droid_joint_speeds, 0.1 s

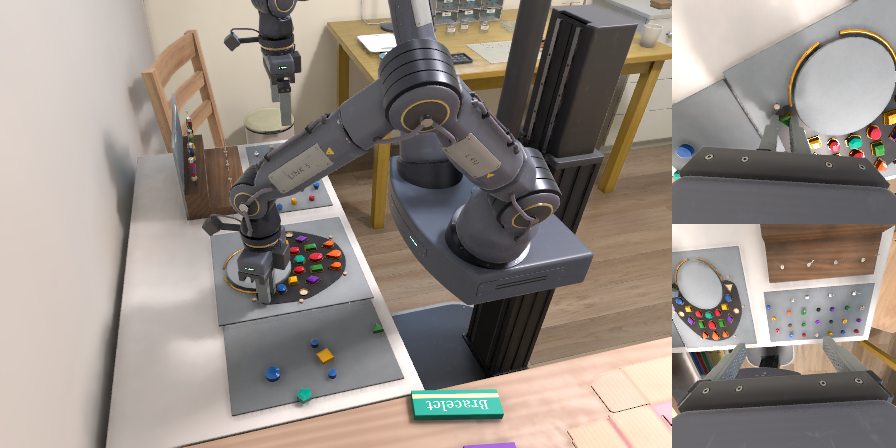R joints -12 12 6 99 -21 77 24, 407 -178 1035, 0 0 -100, 0 -100 0, 110. L joints -4 45 6 93 -32 50 1, 503 145 822, 0 0 -100, -50 -87 0, 15. Torso joints 463. Camera 555 830 1497, -21 -77 -61, -97 26 0

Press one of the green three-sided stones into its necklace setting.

[0.00, 0.00, 0.00, -0.01, 0.00, 0.01, 0.00, 0.00, 0.00, -0.01, 0.00, 0.02, 0.00, 0.00, 0.00, 1.00, -0.004]
